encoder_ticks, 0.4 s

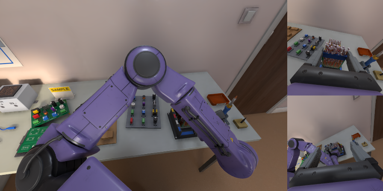R joints 152 96 78 135 -42 -68 -136, 384 -206 445, 65 68 -35, 61 -74 -30, 94. L joints 119 -5 60 102 -55 -140 14, 494 40 180, 69 63 -36, 67 -74 0, 73. Torso joints 692. Base. Head 35 46. Camera 116 46 609, 57 40 -72, 57 -82 0
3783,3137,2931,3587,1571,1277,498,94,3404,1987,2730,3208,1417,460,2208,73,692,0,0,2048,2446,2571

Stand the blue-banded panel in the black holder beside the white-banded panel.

3783,3136,2931,3587,1571,1277,498,94,3378,1971,2708,3199,1394,480,2227,67,692,0,0,2048,2445,2571
